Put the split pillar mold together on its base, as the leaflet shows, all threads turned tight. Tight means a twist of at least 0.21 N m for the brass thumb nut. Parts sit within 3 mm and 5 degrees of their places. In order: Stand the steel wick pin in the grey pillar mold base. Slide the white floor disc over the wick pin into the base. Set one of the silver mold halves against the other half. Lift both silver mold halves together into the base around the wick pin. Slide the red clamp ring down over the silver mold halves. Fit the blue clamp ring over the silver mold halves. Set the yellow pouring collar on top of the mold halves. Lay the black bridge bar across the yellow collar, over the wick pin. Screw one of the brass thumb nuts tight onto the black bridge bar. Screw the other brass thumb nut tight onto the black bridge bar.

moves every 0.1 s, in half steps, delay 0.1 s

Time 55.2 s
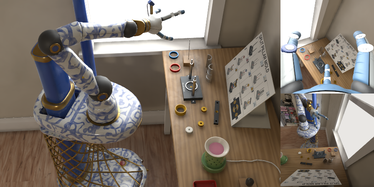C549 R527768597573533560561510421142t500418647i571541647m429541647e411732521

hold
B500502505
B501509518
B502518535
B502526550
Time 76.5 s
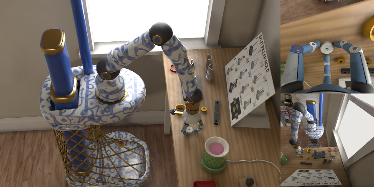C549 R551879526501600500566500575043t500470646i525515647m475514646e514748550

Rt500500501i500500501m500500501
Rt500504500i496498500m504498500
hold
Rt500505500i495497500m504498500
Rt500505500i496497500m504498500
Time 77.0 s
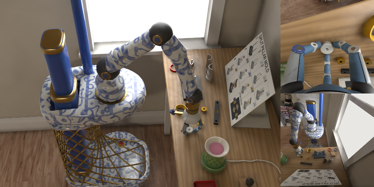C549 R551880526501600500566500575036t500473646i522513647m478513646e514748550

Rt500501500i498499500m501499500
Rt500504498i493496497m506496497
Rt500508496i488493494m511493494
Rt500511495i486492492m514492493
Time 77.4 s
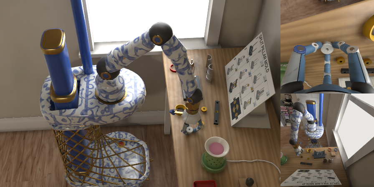C549 R551879526501600500566500575033t500475647i520512647m479512647e514748550

Rt500510496i487493493m513493494
Rt500507498i491495496m508495497
Rt500506498
hold
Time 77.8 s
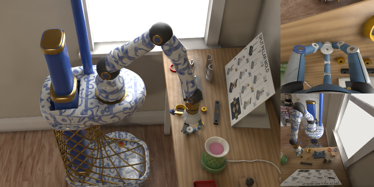C549 R551880526501600500566500575031t500476646i520511646m480512646e514748550

R500498500
R500484500
R500462500499500498500
R498438501498500496500
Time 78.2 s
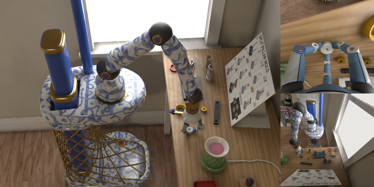C549 R551878526501600500566500575031t500475646i520511646m479512646e513747550

R498418501498500496500
R499398503497500495500
R500384509498498492500t500509496i489494495m511494495
R503380526499496489500t500510496i488493495m512494495
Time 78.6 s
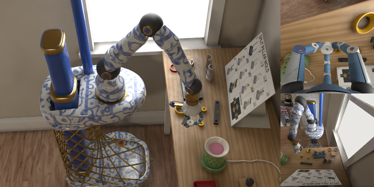C549 R552862527504600498566499576031t500475646i520511646m479512646e502738554

R505386547498496488500i487493494m513493494
R508406573498494485500
R510430597499490482500
R514450613500488484500
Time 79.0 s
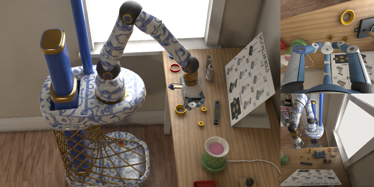C549 R553839536514599497563493578031t500476646i520511646m480512646e483728560

R516462619501488490500
R517470621502488499500
R517472621501488506500
R519472622501488513500
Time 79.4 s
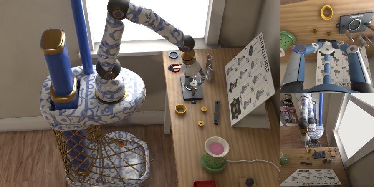C549 R556829564521598499554489583031t500476646i520511646m480512646e474725565

R519474617500488521500
R518478607501490522500
R513482589502492520500
R510486568502494515500
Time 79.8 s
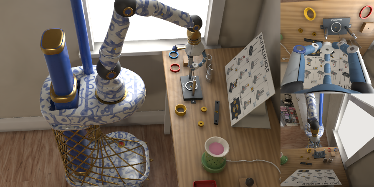C549 R559824588507600499549497587031t500476646i520511646m480512646e483728572

R508490548502494512500t500508497i489494495m510493496
R506494527502496508500t500507497i490495496m509494496
Rt500506498i491495497m508495497
hold
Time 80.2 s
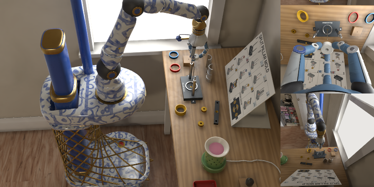C549 R560822596500600500546500589031t500476646i520511646m480512646e487730574

R500500500
R500502500
R502512499
R504526498
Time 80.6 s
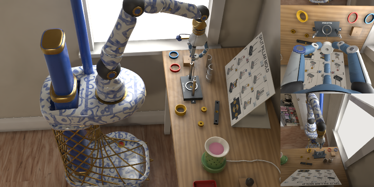C549 R560822597500600500546500589031t500475646i520511647m480512646e488731574

R504536500501500497500
R504536500
R502532499
R502526499
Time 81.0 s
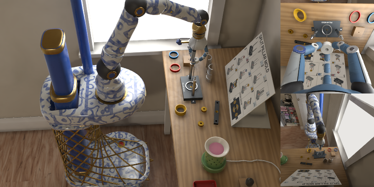C549 R561829596501600500546499589031t500475646i520511647m480512646e490732575

R500522500e503504510
R500520500
R500518500
R500514500
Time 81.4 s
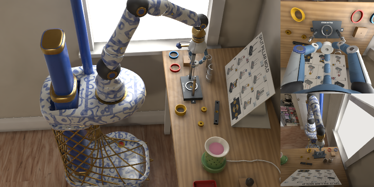C549 R561834596501600500546499589031t500475646i520511647m480512646e492733577

R500512500
R500512500
R500514500
R500514500
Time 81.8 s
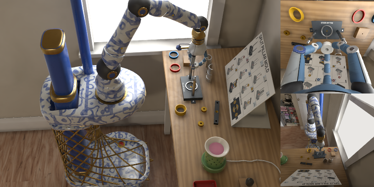C549 R561837596501600500546499589031t500475646i520511647m480512646e493733577

R497522499
R495532498
R496538500
R496542500
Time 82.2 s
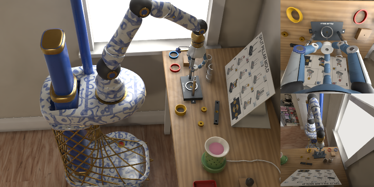C549 R561842596501600500546499589031t500475646i520511647m480512646e495735578

R497546499
R497546499
R497546499
R497544499
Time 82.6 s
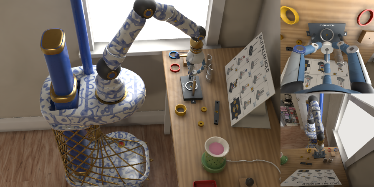C549 R560851596501600500546499589031t500475646i520511647m480512646e499737579

R497540499
R497534499
R499522498
hold
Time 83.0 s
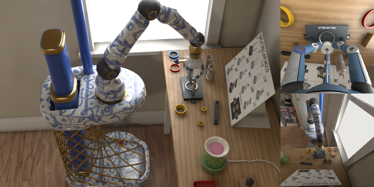C549 R560860596501600500546499589031t500475646i520511647m480512646e503740581

R500500500
hold
Ri492495496m507496497
R500500500t500503499i496498498m503498499
